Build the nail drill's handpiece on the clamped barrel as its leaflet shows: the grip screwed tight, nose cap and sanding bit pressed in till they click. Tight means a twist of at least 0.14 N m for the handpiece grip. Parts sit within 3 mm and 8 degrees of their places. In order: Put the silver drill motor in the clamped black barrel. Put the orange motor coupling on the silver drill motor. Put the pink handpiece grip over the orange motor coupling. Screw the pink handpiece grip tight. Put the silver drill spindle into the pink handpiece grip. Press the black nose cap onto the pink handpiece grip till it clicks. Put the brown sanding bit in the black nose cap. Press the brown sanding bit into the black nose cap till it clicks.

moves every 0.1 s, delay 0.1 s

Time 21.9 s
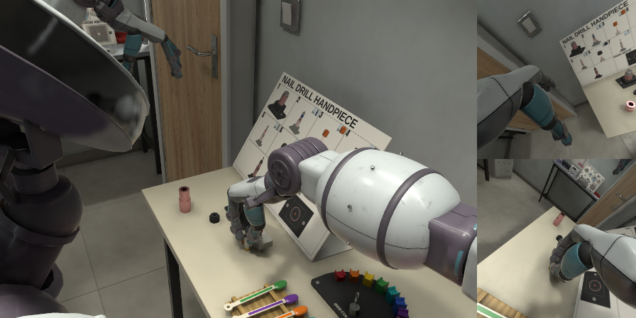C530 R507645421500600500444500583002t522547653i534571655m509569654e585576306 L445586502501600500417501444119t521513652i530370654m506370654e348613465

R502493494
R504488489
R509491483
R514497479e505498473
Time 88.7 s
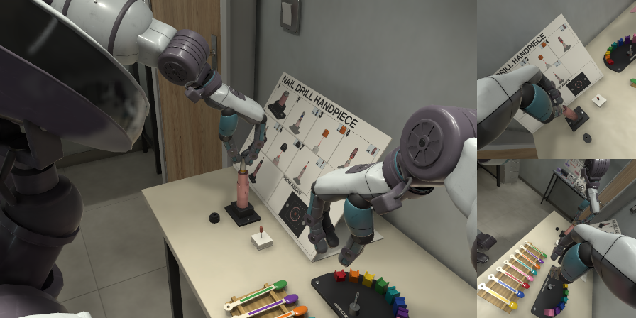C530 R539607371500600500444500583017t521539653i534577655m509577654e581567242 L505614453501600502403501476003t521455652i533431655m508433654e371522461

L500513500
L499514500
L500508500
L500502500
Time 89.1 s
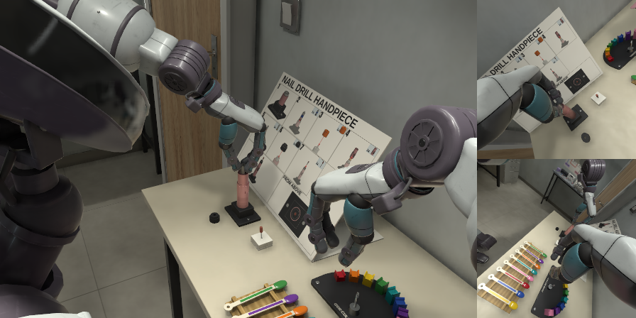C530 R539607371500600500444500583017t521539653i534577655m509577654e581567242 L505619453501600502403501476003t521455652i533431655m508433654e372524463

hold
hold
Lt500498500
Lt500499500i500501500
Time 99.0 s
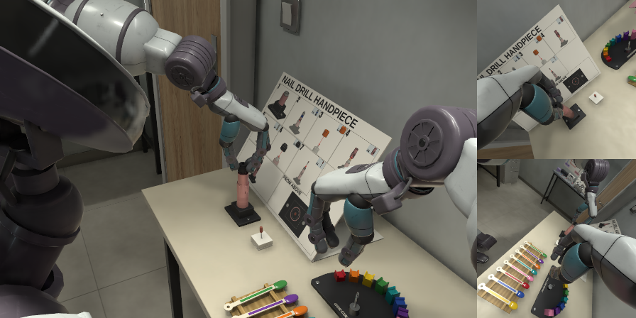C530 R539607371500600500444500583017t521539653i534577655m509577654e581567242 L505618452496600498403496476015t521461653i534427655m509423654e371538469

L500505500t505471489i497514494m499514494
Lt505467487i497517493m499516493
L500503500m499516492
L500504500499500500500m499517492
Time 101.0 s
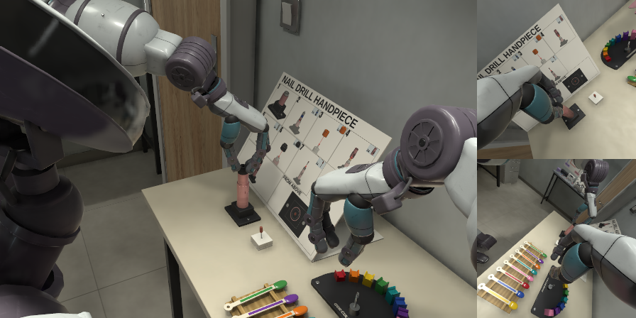C530 R539607371500600500444500583017t521539653i534577655m509577654e581567242 L505618452496600498403496476011t522458653i534428655m509424655e371538470

Lt500497499i499502499m500502499
Lt500501500i500500499m500499500
Li500499500
Lt500501500m500499500
Li500499500
Lt500503500i500497500m500497500
Lt500507500i500491499m500493499
Li499489500
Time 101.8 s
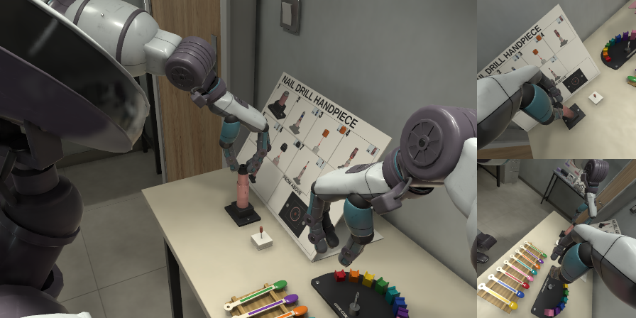C530 R539607371500600500444500583017t521539653i534577655m509577654e581567242 L505618452496600498403496476018t522461653i535425655m509420655e371538470

Lt500504500i499493500m500497499
Li499498500m500501500
hold
Li500501500m500502500
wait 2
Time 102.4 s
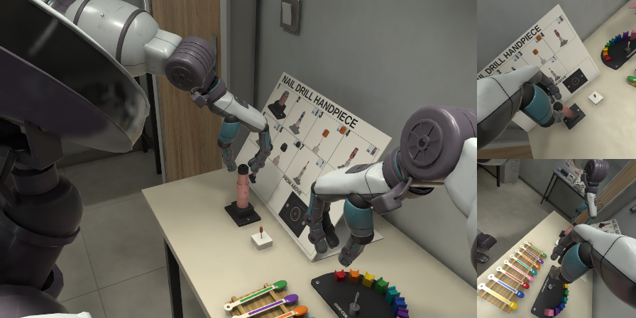C530 R539607371500600500444500583017t521539653i534577655m509577654e581567242 L505618452496600498403496476029t522467653i534417654m509417654e371538470

L500492500
L500485500
L500481500
L500483500
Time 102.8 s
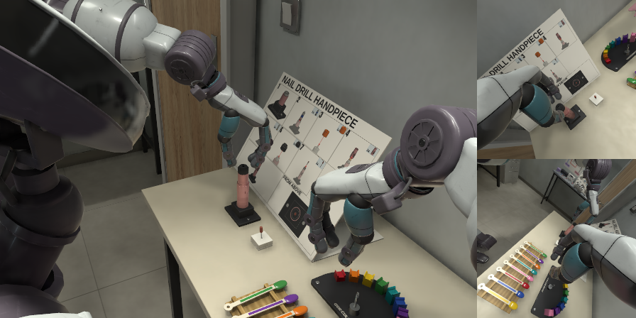C530 R539607371500600500444500583017t521539653i534577655m509577654e581567242 L505614452496600498403496476029t522467653i534418655m509418654e370537469

L500489500
hold
hold
hold
Lt500501501i500498501m500501500
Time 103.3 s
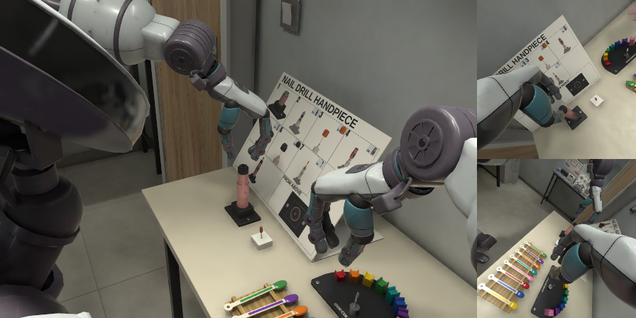C530 R539607371500600500444500583017t521539653i534577655m509577654e581567242 L505610452496600498403496476029t522467653i534418655m509418654e370536468

Lt499511502i498486503m499510493
Lt499527503i496470503m498526471
Lt500538500i492464500m499527452
Lt501536497i490468495m500516451
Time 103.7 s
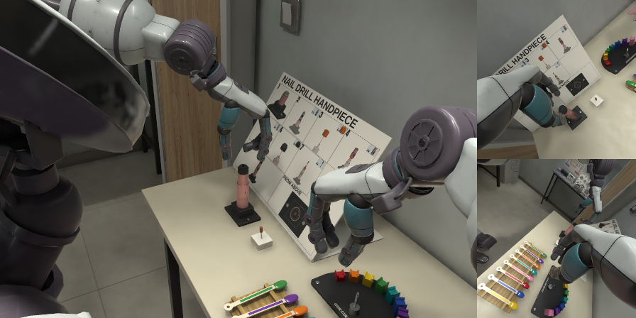C530 R539607371500600500444500583017t521539653i534577655m509577654e581567242 L505610452496600498403496476047t520484656i531396658m507437636e370536468

Lt501523496i493481495m501503468
Li495491497
Li498497499m501500495
hold
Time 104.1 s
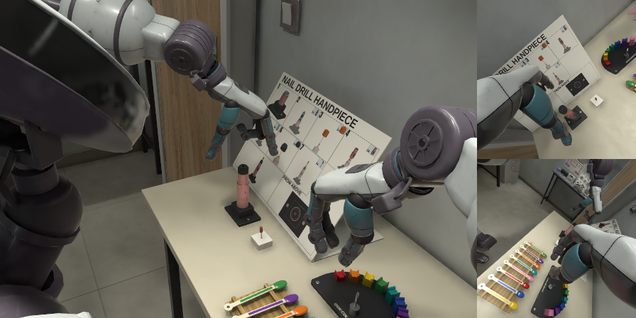C530 R539607371500600500444500583017t521539653i534577655m509577654e581567242 L505610452496600498403496476085t522514652i522371653m508446595e370536468

L501501499t500493502i500503501
L501502497t500490502i500506502
L501503495t500488501i500509501
L502504494t500490500i500510501
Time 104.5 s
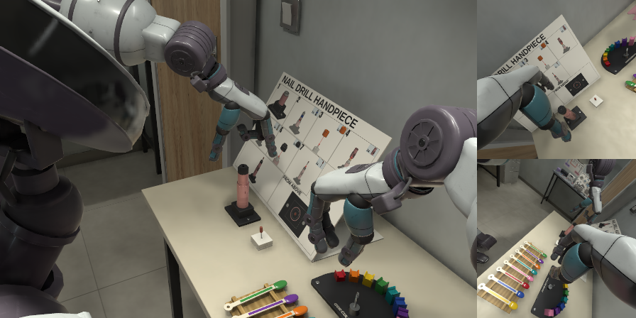C530 R539607371500600500444500583017t521539653i534577655m509577654e581567242 L505611451496600498403496476075t522506654i522375654m509446593e370536468

L503505492501500499500t500491500i500510500
L503507490t500491500i500509500
L503508488500500499500t500490500i500510500
L504509486500500498500t500490500i500511500
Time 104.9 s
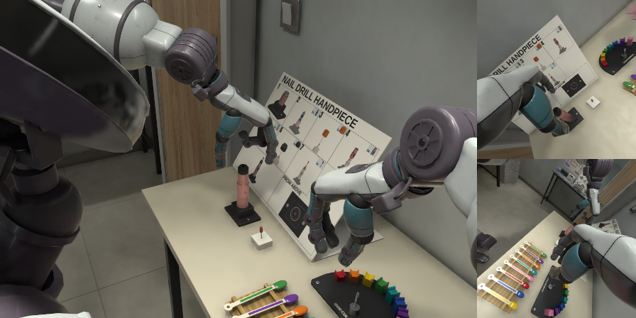C530 R539607371500600500444500583017t521539653i534577655m509577654e581567242 L506613448497600499403497476056t522494654i522389655m509446593e372534468

L504510485t500490500i500511500
L504511484501500499500t500491500i500510500
L505511483501500498500t500491500i500510500
L505511483t499492500i500511500
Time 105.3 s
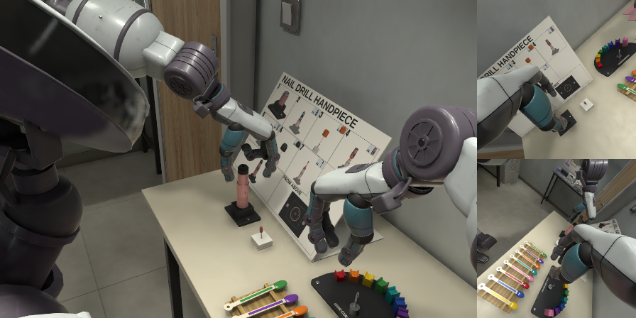C530 R539607371500600500444500583017t521539653i534577655m509577654e581567242 L508618441499600500403499476038t522482654i522402655m509446593e377531468

L504512484500500498500t500491500i501511500
L505512484t500491500i501511500
L504513484500500498500t500490500i501511500
L504513485t500489500i501506500
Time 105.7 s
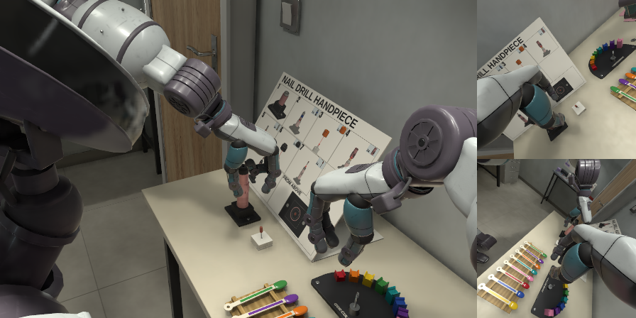C530 R539607371500600500444500583017t521539653i534577655m509577654e581567242 L511623434501600500403501476021t521472654i523415655m509446593e383529469

L504514487t500498500
L503516489501500499500t500492498i501510498m500500498
L502516493501500498500t500499500i500502500m500499500
L501514496t500497499i500503499
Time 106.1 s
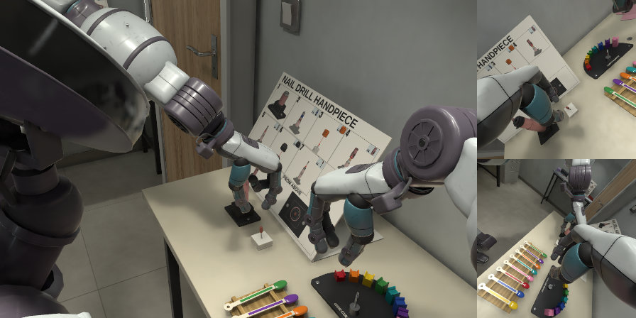C530 R539607371500600500444500583017t521539653i534577655m509577654e581567242 L512629428503600501403503476008t521464653i524424654m509446592e390530471

L499513498t501487497i502510497m500500498
L499511500500500499500t500499500i500499500m499500500
L500509500t500498500i500501500
L500507500t499506502i498492502m500500502
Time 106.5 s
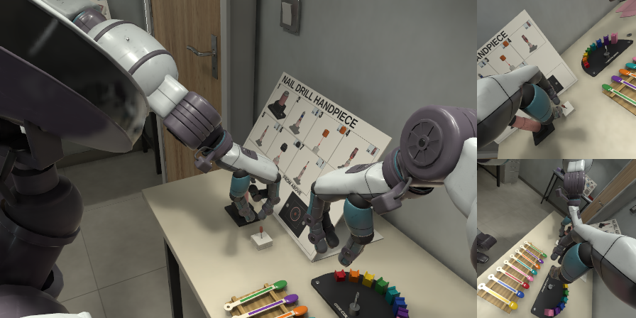C530 R539607371500600500444500583017t521539653i534577655m509577654e581567242 L512635428505600501403505475000t522457652i525428653m508446592e392533473

L500504500i499496501
hold
hold
L504508500
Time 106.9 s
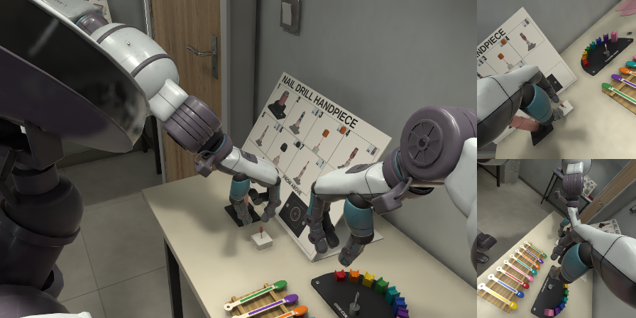C530 R539607371500600500444500583017t521539653i534577655m509577654e581567242 L513636428505600501403505476007t521462653i523423655m509446593e393535474

L508516500
L507518500
L503513500
L500506499
